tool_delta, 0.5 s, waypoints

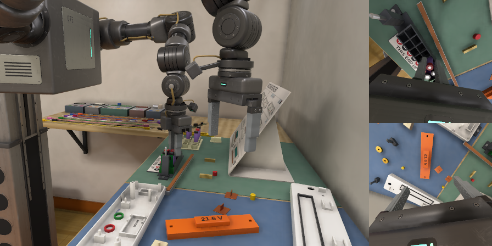R 97 144 508, 0 100 0, -47 1 88, 110. L -22 275 787, 0 100 0, 57 0 -82, 21. Camera 337, 1 23 97, 100 -3 0

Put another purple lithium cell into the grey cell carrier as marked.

R500500500 L504494475500500498500
